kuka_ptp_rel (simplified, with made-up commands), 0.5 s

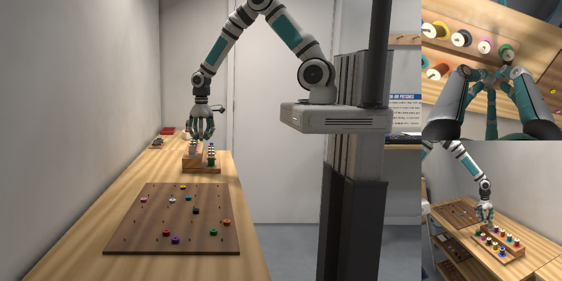R joints 30 31 113 -1 36 -81, 484 -242 154, 0 -1 -100, 61 79 -1, 33, tips 0 -24 146, 23 -8 147, 15 20 147, -15 20 146, -23 -7 147. Torso joints 808. Base. Camera 455 1190 396, -1 -98 -18, -100 1 1

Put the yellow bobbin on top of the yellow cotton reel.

PTP_REL {A1 -14.67, A2 -1.04, A3 4.41, A4 -0.01, A5 -3.36, A6 14.69}
GRIP(33.8)
